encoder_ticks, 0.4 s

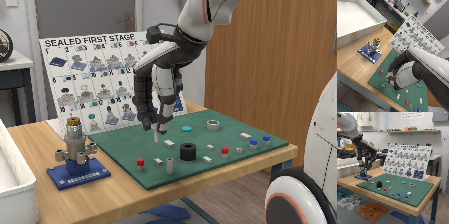R joints 19 -16 131 13 37 -46, 504 -86 131, 0 0 -100, 100 1 0, 13, tips 21 49 177, 34 84 179, 9 82 178, -14 60 82, -31 59 74. Torso joints 448. Base. Camera -97 340 406, 75 -57 -32, -61 -79 0
2269,1868,3534,2200,2474,1527,13,21,49,177,34,84,179,9,82,178,-14,60,82,-31,59,74,448,0,0,2048

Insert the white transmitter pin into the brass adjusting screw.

2143,1869,3502,1890,2459,2034,0,22,56,175,33,80,177,9,80,177,-15,60,82,-30,58,74,448,0,0,2048
